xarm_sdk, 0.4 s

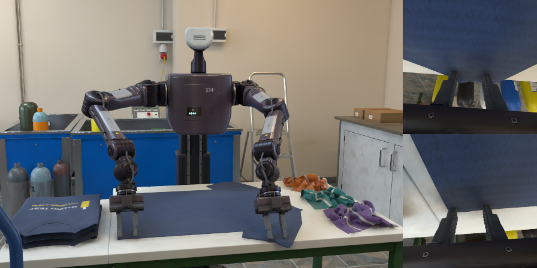R 648 -335 817, 51 0 -86, 0 100 0, 37. L 745 133 817, 50 0 -86, 0 100 0, 36. Base. Camera 1970 -337 1349, -97 18 -16, 18 98 0
right.set_servo_cartesian([648.2, -335.2, 817.5, 179.9, 30.4, 180.0])
right.set_gripper_position(284)
left.set_servo_cartesian([745.4, 132.8, 817.4, 179.9, 30.3, 179.9])
left.set_gripper_position(278)
base.move(0.0, 0.0, 0.0)

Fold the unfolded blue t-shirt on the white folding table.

right.set_servo_cartesian([647.6, -332.4, 815.2, 179.8, 30.1, 179.9])
right.set_gripper_position(209)
left.set_servo_cartesian([745.3, 132.7, 814.4, 180.3, 29.8, 180.1])
left.set_gripper_position(210)
base.move(0.1, 0.0, 0.0)
